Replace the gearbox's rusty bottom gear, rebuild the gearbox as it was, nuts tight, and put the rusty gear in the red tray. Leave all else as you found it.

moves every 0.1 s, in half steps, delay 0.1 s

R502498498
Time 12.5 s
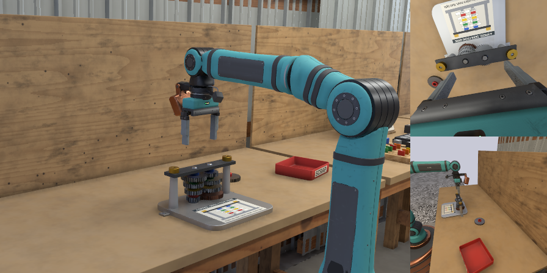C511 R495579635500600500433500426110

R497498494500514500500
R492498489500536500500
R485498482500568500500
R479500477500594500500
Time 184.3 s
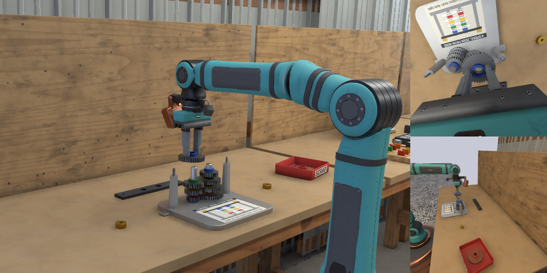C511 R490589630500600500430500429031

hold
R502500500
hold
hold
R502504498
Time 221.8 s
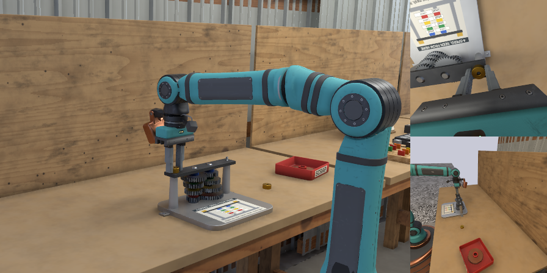C511 R478597617500600500427500432028

R502500502500628500500
R502500502500628500500
R502500502500626498500
R502500502500626498500
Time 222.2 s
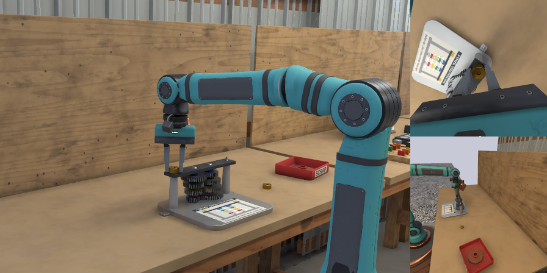C511 R478597617500600500400500506028

R502500502500628498500
R502500502500628498500
R504500501500628498500
R504500501500626498500
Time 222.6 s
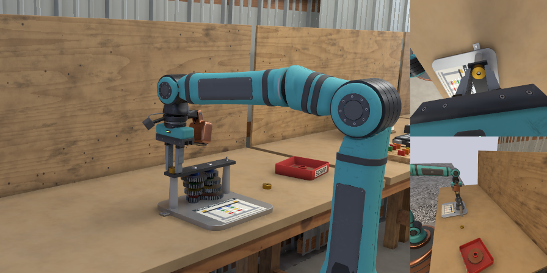C511 R477597617499600500428500569028

R504500501500626498500
R504500499500604498500
R504500499500562498500
hold
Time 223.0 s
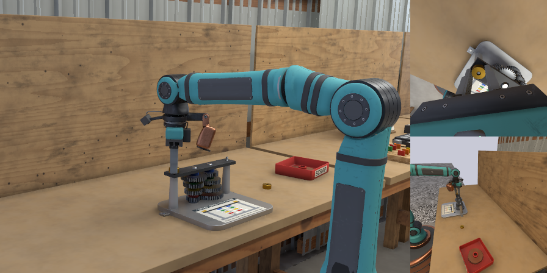C511 R478598617500600500501500600029

hold
hold
R502500500500518500500
R502500500500534500500
R502500500500544500500
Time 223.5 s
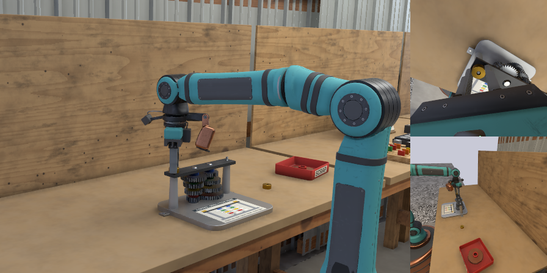C511 R478598617500600500505500600028

R502498500500542500500
R502498500500528500500
hold
hold
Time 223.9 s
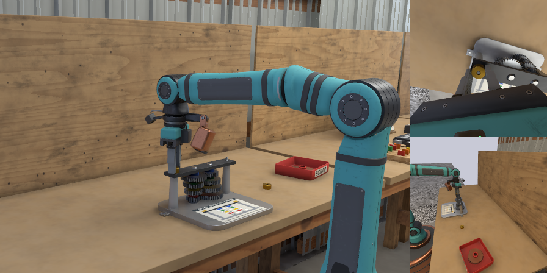C511 R478598617500600500528500596029

hold
R502498500502502500513
hold
hold
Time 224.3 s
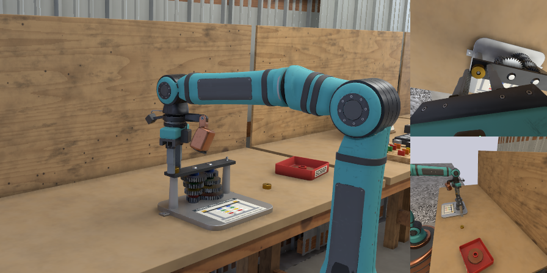C511 R478598617501600500531500595042

hold
R502496500
R502490500
R516478512500484502500
R543462535500458502500
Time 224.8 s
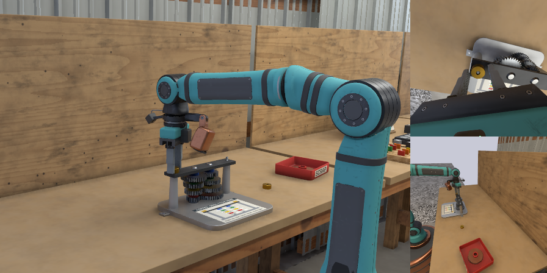C511 R478597617501600500532500595042

R573458561500434500500
R594466582502422500500
R599486588500418500500
R600496585500418500500
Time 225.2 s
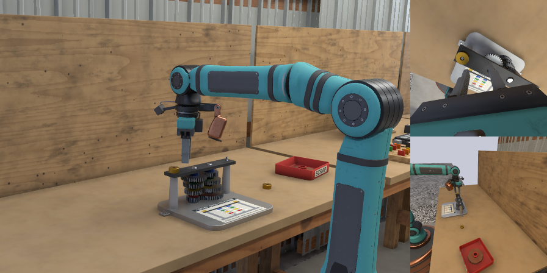C511 R486591624500600500505500600042

R600498587502418498500
R600498587504420497500
R600498587502420500500
R600498585502420500500
